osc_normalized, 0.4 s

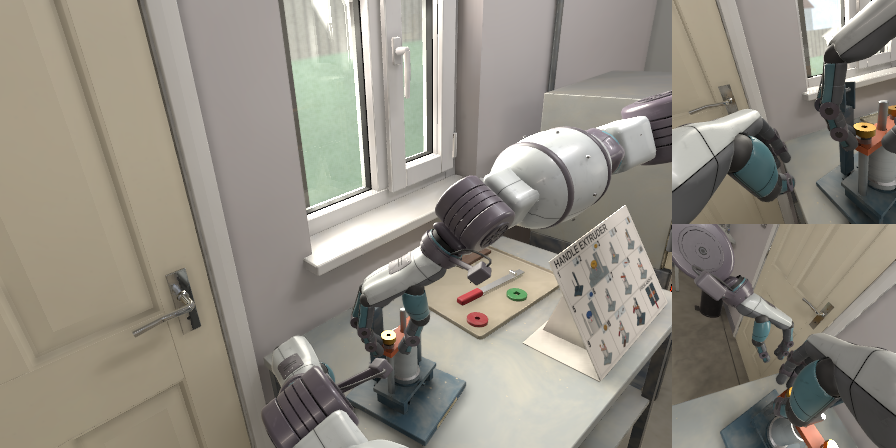R 722 -223 177, 3 1 -100, 98 17 3, 23, tips 23 38 153, 33 80 154, 10 83 155. L 833 -164 117, 0 -48 -88, -79 54 -30, 20, tips 22 -38 153, 30 -78 154, 6 -78 155. Base. Camera 575 328 663, 34 -84 -42, -94 -33 -9

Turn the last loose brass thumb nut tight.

[0.028, -0.161, 0.003, 0.000, 0.000, 0.000, 0.59, -0.003, -0.007, 0.002, 0.000, 0.000, 0.000, -0.002, -0.008, 0.001, 0.000, 0.000, 0.000, 0.000, 0.000, 0.000, 0.67, 0.000, 0.000, 0.000, 0.000, 0.000, 0.000, 0.000, 0.000, 0.000, 0.000, 0.000, 0.000]
